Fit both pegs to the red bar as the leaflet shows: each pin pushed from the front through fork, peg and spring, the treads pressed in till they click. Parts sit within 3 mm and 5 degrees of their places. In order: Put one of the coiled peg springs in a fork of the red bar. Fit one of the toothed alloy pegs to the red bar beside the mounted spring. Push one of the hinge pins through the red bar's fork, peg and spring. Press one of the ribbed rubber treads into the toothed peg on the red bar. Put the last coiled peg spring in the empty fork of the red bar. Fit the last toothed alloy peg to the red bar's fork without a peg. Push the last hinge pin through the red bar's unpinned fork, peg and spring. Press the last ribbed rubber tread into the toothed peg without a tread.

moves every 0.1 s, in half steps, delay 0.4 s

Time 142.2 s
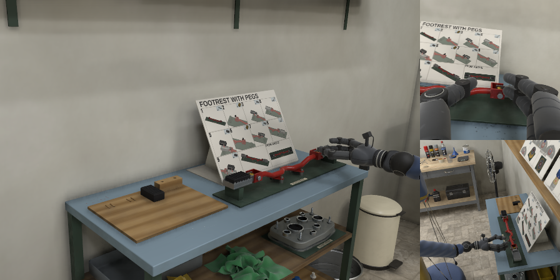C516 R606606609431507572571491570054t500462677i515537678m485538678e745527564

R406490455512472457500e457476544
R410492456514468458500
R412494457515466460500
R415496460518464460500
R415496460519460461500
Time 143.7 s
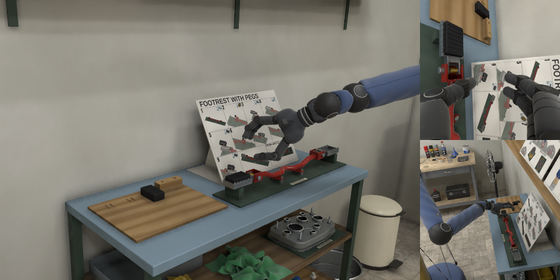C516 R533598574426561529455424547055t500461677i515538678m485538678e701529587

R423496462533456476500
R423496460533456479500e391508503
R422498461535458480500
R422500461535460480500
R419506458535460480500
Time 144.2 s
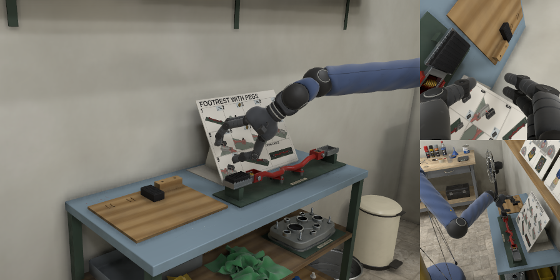C516 R512598565432571520428431498055t500461677i515538678m485538678e674536588

R417510457536462481500
R416518456533466484500
R415526457526472486500e393500475
R423532460515484492500
R433532463506494497500
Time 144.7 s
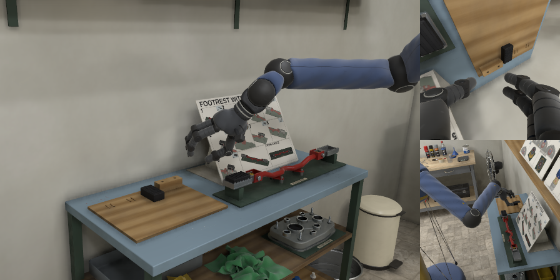C516 R490601554438576519428454448055t500461677i515538678m485538678e643538585

R456532474
R478528485
R494516495
R500502497
hold
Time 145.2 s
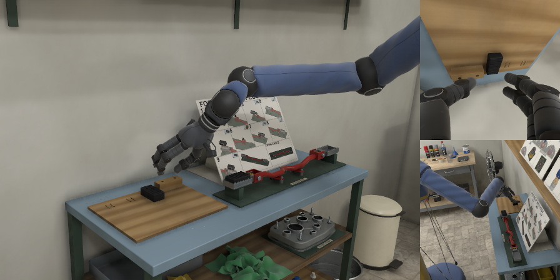C516 R470608544441578521435471430055t500461677i515538678m485538678e622540578

hold
R493500496498500493500
R486500495494500483500e448496480
R480500495489500471500e412478474
R480502498487500461500e381456470
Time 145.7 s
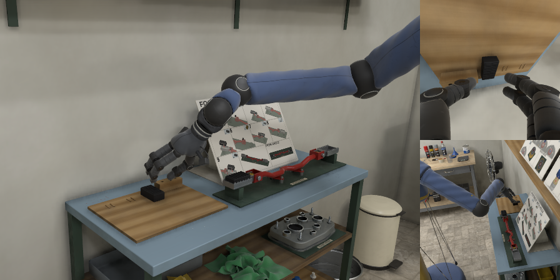C516 R467613543441578521435470430055t500461677i515538678m485538678e620542576

R482502499484502453500e362448455
R486502501482502448500e351444437
R490506496484500450500e354430434
R491508495485500454500e359410438
R494514497490502464500e384414446
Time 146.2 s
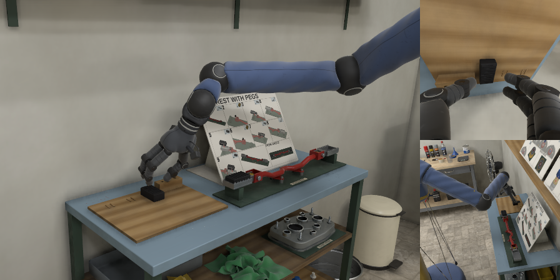C516 R463615542461591514430480431055t500461677i515538678m485538678e596535568

R499526501495502479500e429448459
R501534501e462478473
R503528500e479490484
R501516499e487494488
hold
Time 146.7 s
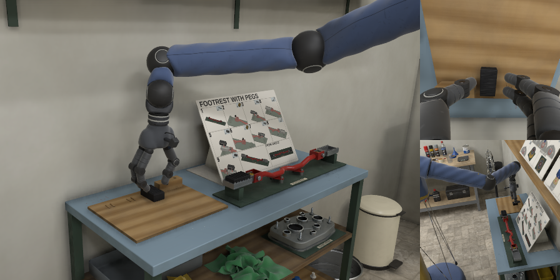C516 R461620542498600501425499433055t500461677i515538678m485538678e568517555

hold
hold
R501494499t500509500i500492500m500492500
R504492498t500512500i500489500m500488500e490490499
Rt500511500i500488500m500488500
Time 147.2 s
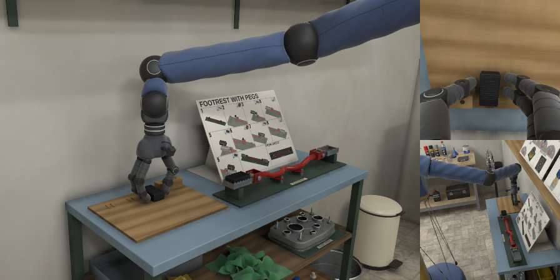C516 R461626542500600500425500433055t500461677i515538678m485538678e565516554

Ri500496500m500495500
Rt500503499i500499500m500499500
Rt500508497i500496498m500496498
Rt500512496i500492498m500492498
Rt500512496i500491497m500491497
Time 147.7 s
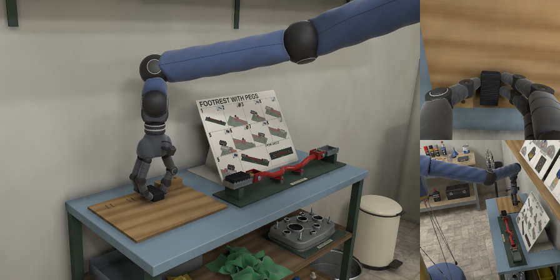C516 R461625542500600500425500434037t500470677i515529678m485529678e565514555

R500494497t500512496m500490497
R501478499e490482502
R504456498i500491498e492460515
R511434502503504506500e513452542
R520422508505508513500
